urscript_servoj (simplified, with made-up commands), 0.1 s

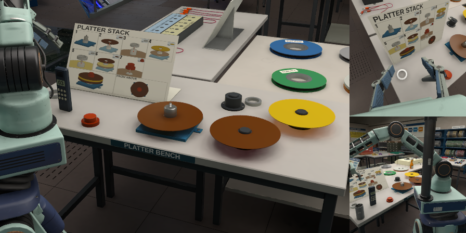R joints -78 49 17 73 -57 69 -92, 229 622 220, 63 5 -77, 37 -89 25, 90. Torso joints 391. Base. Camera -92 -1097 768, 39 80 -45, 90 -44 1
servoj([-1.3626, 0.8510, 0.2971, 1.2678, -1.0030, 1.2086, -1.6037])
rq_move(88)
set_torso([0.391])
set_base([0.000, 0.000, 0.0000])

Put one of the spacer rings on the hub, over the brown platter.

servoj([-1.3389, 0.9376, 0.3112, 1.2120, -0.9543, 1.1292, -1.5044])
